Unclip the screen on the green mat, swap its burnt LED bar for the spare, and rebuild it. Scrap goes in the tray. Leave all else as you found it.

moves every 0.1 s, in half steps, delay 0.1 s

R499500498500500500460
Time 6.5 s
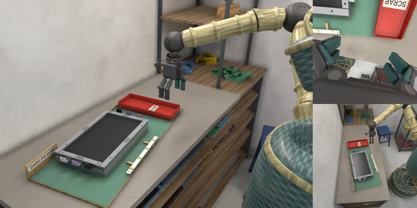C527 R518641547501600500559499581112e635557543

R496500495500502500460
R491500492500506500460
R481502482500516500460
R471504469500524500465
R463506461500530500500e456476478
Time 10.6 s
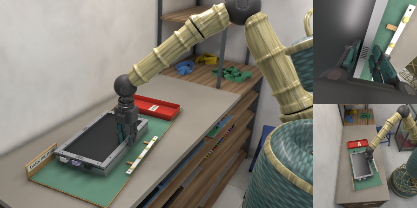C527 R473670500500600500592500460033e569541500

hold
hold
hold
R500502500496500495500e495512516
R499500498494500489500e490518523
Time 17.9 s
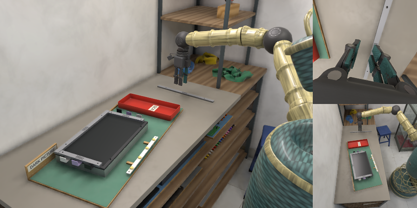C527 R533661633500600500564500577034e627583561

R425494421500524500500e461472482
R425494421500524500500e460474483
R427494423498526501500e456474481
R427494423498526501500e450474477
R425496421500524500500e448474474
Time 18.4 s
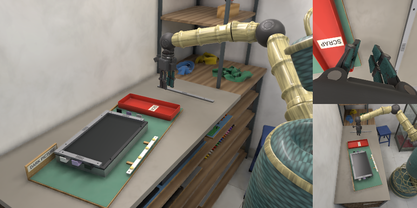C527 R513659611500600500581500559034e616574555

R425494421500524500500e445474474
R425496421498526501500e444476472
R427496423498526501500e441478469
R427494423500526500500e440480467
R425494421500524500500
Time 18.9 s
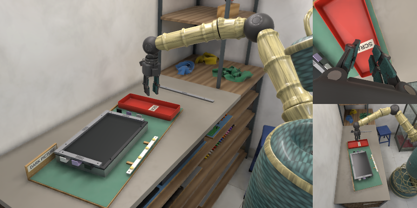C527 R492658590500600500593500538034e600567547

R425496421498524501500
R427496423498524501500e438484461
R427494423500526500500e438488461
R427494423500526500500e436490458
R427496423500524500500e435490454
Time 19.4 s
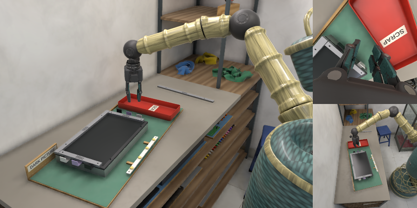C527 R472657568500600500599500514034e582562536

R425496421500524503500e435494454
R425496421500526503500e435496451
R427496423500526500500e436500448
R427496423500524500500e435502447
R427496423498524501500e436504445
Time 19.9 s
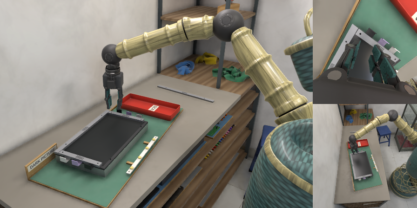C527 R452656547500600500599500490034e563561522

R428494421498526501500e438508444
R428496421500524500500e439512446
R430498427500522500500e440516447
R444506442501520502500e452516456
R460518457501514502500
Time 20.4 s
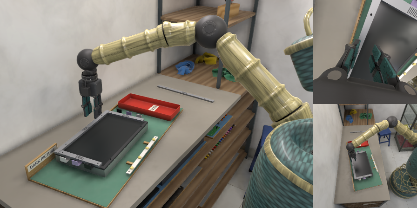C527 R432655526501600500594499467034e546564507

R478524477498508501500
R491524492
R499514498
hold
hold
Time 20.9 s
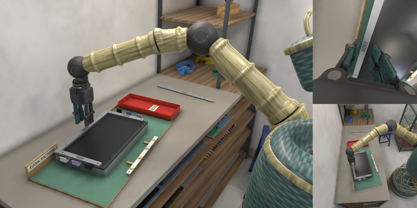C527 R426660520500600500592500460034e540567503

hold
R500508500
R500518500
R500530500
R498538501
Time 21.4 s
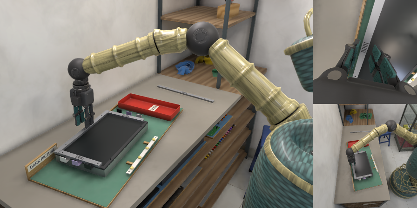C527 R426663520500600500592500460034e539568503

R500534500
R500524500
R500514500
R500508500
hold
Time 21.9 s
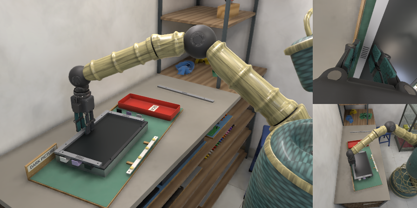C527 R426670520500600500592500460034e538571504

R500504500500500500466
hold
hold
hold
R500504500502500503500
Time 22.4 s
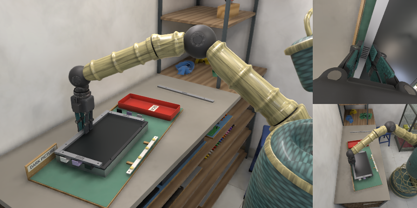C527 R426670520500600500592500460019e537571503

R500504500503500508500
R502502499505500514500e521478504
R502502499509500518500
R502500499508500521500
R503502498506500515500
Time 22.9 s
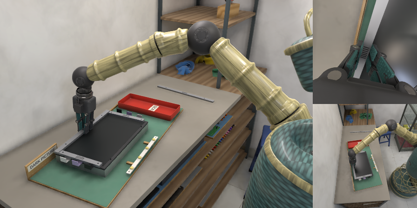C527 R426669520492600503591508460019e540567503

R500506500505500514500
hold
R498500501502500503500
R497496502499500496500
R496488501496500488500
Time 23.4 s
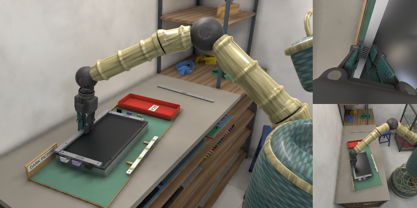C527 R426669520489599505591512461019e543564503

R497482500491500482500
R499486498492500483500
R499494498
hold
hold
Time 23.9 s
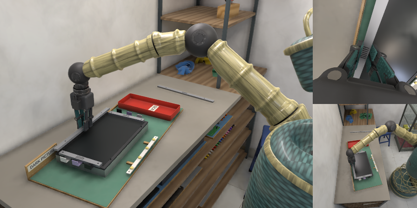C527 R426666520500600500592500460019e538569503

hold
R501488502
R502474503e509494506
R512466513500496500500
R528468527500490500500
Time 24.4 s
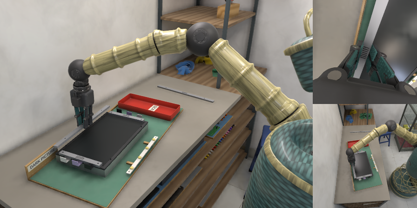C527 R426662520500600500592501461019e539568503

R547480545500482500500
R563492560500476500500
R573500570499472498500e563486560
R577500575499470498500e567490565
R577500575500470500500e567492559
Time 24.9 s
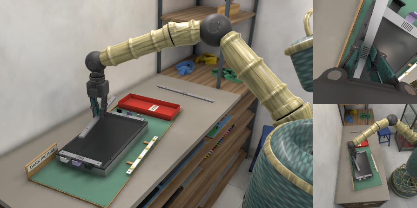C527 R442659536500600500598500481019e552563514

R577500575502470499500e569494555
R577500575502472499500e568498554
R577500575500472500500e569500551
R575498573500470500500e570504550
R575498573500470497500e569508548
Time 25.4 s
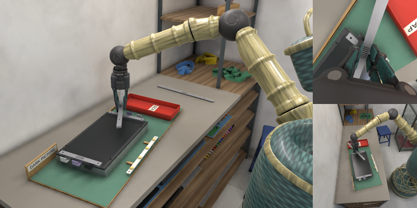C527 R463659557499600500600501509019e572562529

R575500573500472497500e568510547
R577502575502470499500e570512543
R577500575500470500500e570512540
R575498573500472500500e569516538
R575498573502472499500e568518537
